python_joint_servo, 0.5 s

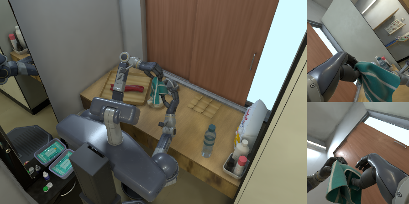R joints -58 32 46 72 141 -43 -94, 559 112 1119, 37 85 38, 50 -52 69, 35, tips 15 22 125, 21 72 125, 4 73 126, -12 73 122, -28 75 109. L joints 23 69 -3 62 95 -103 -50, 555 161 1189, 10 -70 -71, -11 70 -71, 0, tips 18 -46 121, 20 -61 126, 4 -55 124, -13 -53 121, -27 -55 109. Torso joints 553. Base. Camera -410 -548 2235, 55 43 -72, 60 -80 -1
right.servo_j([-1.015, 0.560, 0.795, 1.250, 2.467, -0.754, -1.639])
right.gripper.move(0.035)
right.move_thumb(0.015, 0.022, 0.125)
right.move_index(0.021, 0.072, 0.125)
right.move_middle(0.004, 0.073, 0.126)
right.move_ring(-0.012, 0.073, 0.122)
right.move_little(-0.028, 0.075, 0.109)
left.servo_j([0.401, 1.201, -0.059, 1.084, 1.656, -1.802, -0.866])
left.gripper.move(0.000)
left.move_thumb(0.018, -0.046, 0.121)
left.move_index(0.020, -0.061, 0.126)
left.move_middle(0.004, -0.055, 0.124)
left.move_ring(-0.013, -0.053, 0.121)
left.move_little(-0.027, -0.055, 0.109)
torso.move(0.553)
base.move(0.000, 0.000, 0.000)

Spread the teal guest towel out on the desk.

right.servo_j([-1.016, 0.561, 0.795, 1.250, 2.466, -0.752, -1.639])
right.gripper.move(0.027)
right.move_thumb(0.015, 0.028, 0.124)
right.move_index(0.021, 0.069, 0.125)
right.move_middle(0.004, 0.069, 0.126)
right.move_ring(-0.012, 0.068, 0.122)
right.move_little(-0.028, 0.070, 0.109)
left.move_thumb(0.018, -0.060, 0.114)
left.move_index(0.020, -0.045, 0.120)
left.move_middle(0.004, -0.051, 0.122)
